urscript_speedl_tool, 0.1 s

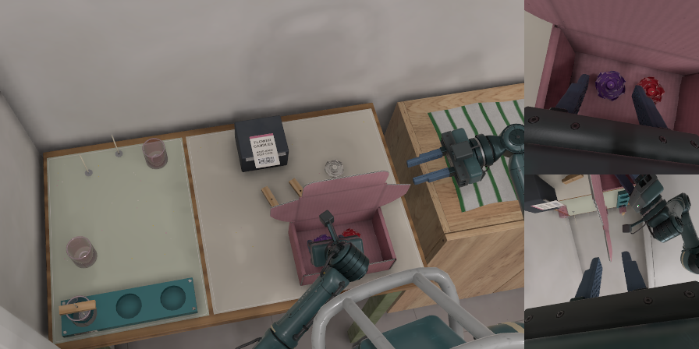R 349 1101 583, -94 27 -21, 23 5 -97, 30. L 179 1304 499, -10 85 52, 98 0 18, 64. Base. Camera 1353, 2 89 46, 100 -2 0

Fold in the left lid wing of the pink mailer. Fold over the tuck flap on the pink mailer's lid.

speedl(in_tool([-0.005, -0.024, 0.004, 0.06, -0.07, 0.14]), a=5) # right
rq_move(185) # right
speedl(in_tool([0.039, -0.046, -0.214, -0.16, -0.04, 0.22]), a=5) # left
rq_move(116) # left
set_base([0.000, 0.000, 0.00])
